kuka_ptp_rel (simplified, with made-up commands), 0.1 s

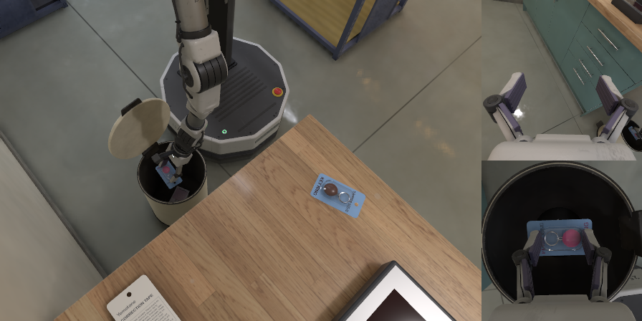R joints 34 10 44 -108 -21 19, 210 -450 364, -9 -46 -88, -99 9 6, 57. L joints 125 45 117 112 -49 7, 579 316 962, 78 -53 -32, -46 -84 28, 96. Torso joints 679. Camera 710 -659 1593, -27 32 -91, 67 74 6

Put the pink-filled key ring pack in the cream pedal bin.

R: PTP_REL {A1 -1.10, A2 -0.08, A3 -1.84, A4 0.48, A5 0.23, A6 -0.54}
R: GRIP(78.4)
L: PTP_REL {A1 -0.04, A2 -0.05, A3 -0.05, A4 0.00, A5 -0.03, A6 0.06}
